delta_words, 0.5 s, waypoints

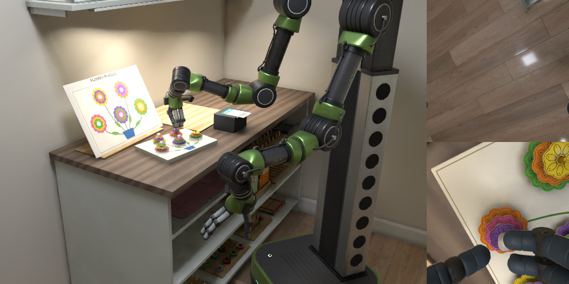R -155 676 1789, 0 100 0, 47 0 -88, 12, tips 0 -15 129, 12 13 131, -12 15 131. L 47 773 1137, -34 94 -1, 86 31 40, 126, tips 0 75 145, 12 -74 147, -12 -74 147. Base. Camera 1538, 0 39 92, 100 -1 0

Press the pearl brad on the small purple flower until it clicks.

R up 2 tipaway 0 close 10t500505500i500496500m500495499 L right 0 B500500500
